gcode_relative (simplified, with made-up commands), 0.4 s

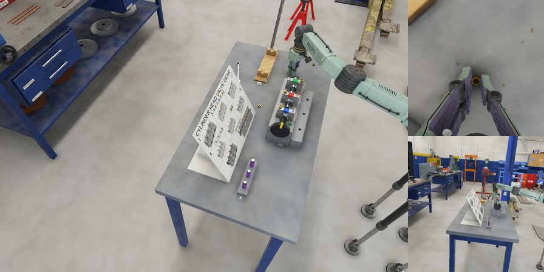R 880 -169 21, 0 0 -100, -33 -94 0, 12. Base. Camera 499 1117 1107, 38 -47 -80, -80 -60 -3

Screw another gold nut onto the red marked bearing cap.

G91 G1 X0.0 Y0.0 Z13.9 A0.0 B0.0 C0.0 S6.5
